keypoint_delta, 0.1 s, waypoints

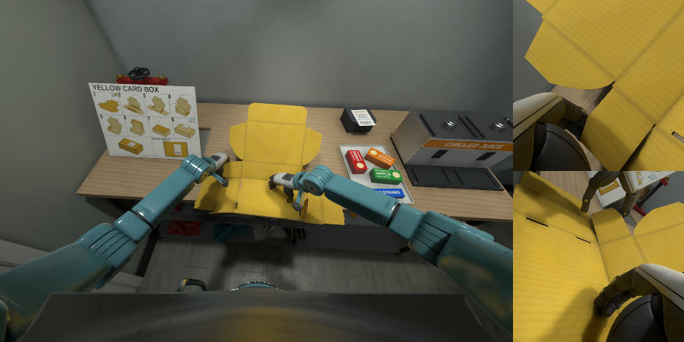R 93 654 362, 0 100 0, -69 0 73, 67, tips 15 6 124, 21 89 125, 4 86 125. L -133 636 449, 2 99 10, -25 11 -96, 52, tips 15 -14 124, 21 -81 125, 4 -80 125. Base. Head 0 54. Camera 1430, 0 81 58, 100 0 0

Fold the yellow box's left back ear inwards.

R501510499500499499506502493t500505500i500497500m500505501 L518474449504503509506493517i500501500 B500500500 E501500
